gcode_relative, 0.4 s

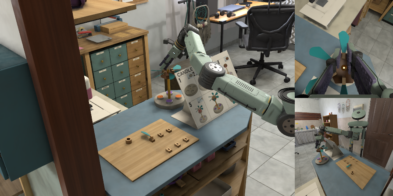R 859 -384 226, 62 -1 -79, -1 -100 0, 13. Base. Camera 397 1174 883, 31 -83 -46, -95 -31 -7

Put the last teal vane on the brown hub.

G91 G1 X16.2 Y42.7 Z34.1 A0.1 B0.0 C-4.5 S20.0
